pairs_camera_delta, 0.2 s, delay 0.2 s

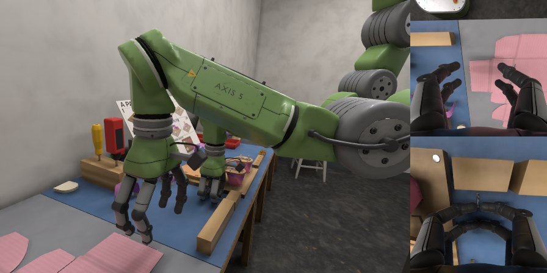R 21 192 638, -4 97 26, -34 23 -91, 4, tips 18 -10 130, 18 10 130, -18 7 130, -18 -7 130. L -86 140 364, -4 96 27, -45 22 -86, 68, tips 19 42 147, 18 -42 147, -18 -42 146, -18 42 147. Base. Camera 347, 4 -97 -26

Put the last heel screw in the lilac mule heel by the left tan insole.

R: position x=+0 y=-11 z=-3 rotation rx=+0.0 ry=+0.0 rz=+0.1 grip=-4 thumb thumb_x=+0 thumb_y=+2 thumb_z=-1 index index_x=+0 index_y=-4 index_z=-2 middle middle_x=+0 middle_y=-2 middle_z=-1 ring ring_x=+0 ring_y=+2 ring_z=-1 | L: position x=+0 y=+0 z=+0 grip=+1 thumb thumb_x=+0 thumb_y=+0 thumb_z=+0 index index_x=+0 index_y=+0 index_z=+0 middle middle_x=+0 middle_y=+0 middle_z=+0 ring ring_x=+0 ring_y=+0 ring_z=+0 | base forward=+0 left=+0 turn_left=+0.0
